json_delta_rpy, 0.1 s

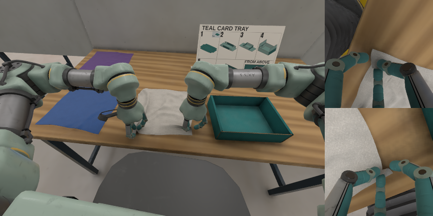R 412 -51 827, 0 0 -100, -86 -51 0, 16, tips 0 -6 145, 26 15 146, -8 9 146. L 366 163 831, 0 0 -100, 49 87 0, 15, tips 0 5 144, 25 -15 146, -10 -7 145. Base. Head 9 49. Camera 103 12 1278, 65 10 -75, 15 -99 0

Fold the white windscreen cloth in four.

{"right": {"grip": 0.01}, "left": {"position": {"x": -0.5, "y": 0.1, "z": -0.3}, "grip": 0.00}}
